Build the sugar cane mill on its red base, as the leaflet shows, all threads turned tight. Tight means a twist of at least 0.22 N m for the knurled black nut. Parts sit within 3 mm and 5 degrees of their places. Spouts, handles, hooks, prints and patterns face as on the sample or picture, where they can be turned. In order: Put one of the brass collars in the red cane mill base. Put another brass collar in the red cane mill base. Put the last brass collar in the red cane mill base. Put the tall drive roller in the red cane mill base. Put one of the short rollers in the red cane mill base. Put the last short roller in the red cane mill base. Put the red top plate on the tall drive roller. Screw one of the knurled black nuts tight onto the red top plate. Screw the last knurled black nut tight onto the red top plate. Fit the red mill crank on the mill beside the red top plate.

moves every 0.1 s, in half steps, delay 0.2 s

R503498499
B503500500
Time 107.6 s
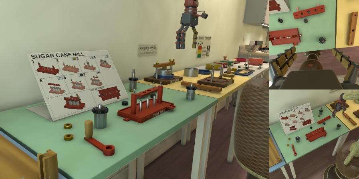C514 R571516541500600500568500573132e628389474

B511499500
B519498500
B522497500
B519498500
B511499500
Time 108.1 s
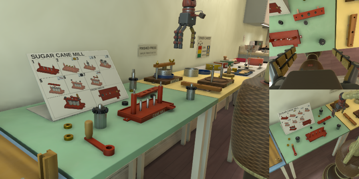C514 R566516546500600500568500573132e623390479

hold
hold
hold
hold
hold
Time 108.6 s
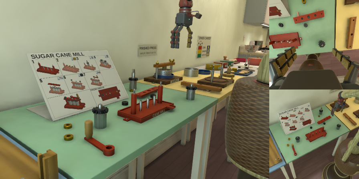C514 R566515547500600500568500573132e623389480

R498500506
hold
hold
hold
hold
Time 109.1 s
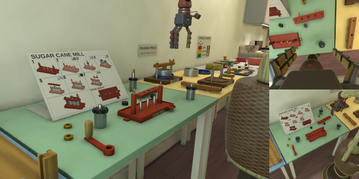C514 R565516548500600500568500573132e622389481

R495494503500496500460
R485492508500488500460
R465506516500474500460
R444524524500460500500
R427542531500454500500
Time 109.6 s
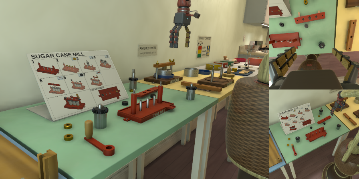C514 R560517550501600499558500582131e619391483

R417552534501454503460
R419558534501454503460
R422558531501456503460
R424560532501458503460
R424562534501458503460
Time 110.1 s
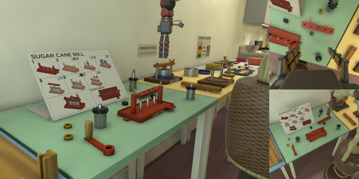C514 R540530559501600499523500597096e602402497

R425564536501458503460
R426564539501458503466
R428566539501456503500
R431566543501456503500
R434566546501458503500
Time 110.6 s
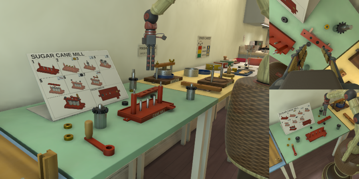C514 R520548569502600499484501599050e584420509

R438568549501458503500
R443568553503456505500
R449568553501454504500
R460558544501458503500
R472548535501464503500
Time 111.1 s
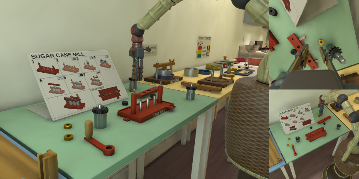C514 R502569583501600499443502582044e570444521

R487528521503476503500
R499512510503486503500
hold
hold
hold
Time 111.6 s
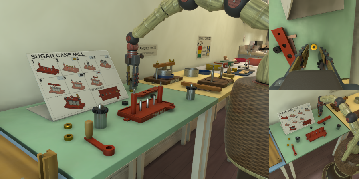C514 R499575586501600500430500572044e567454524

hold
hold
R503496499
R505494497
R505492497
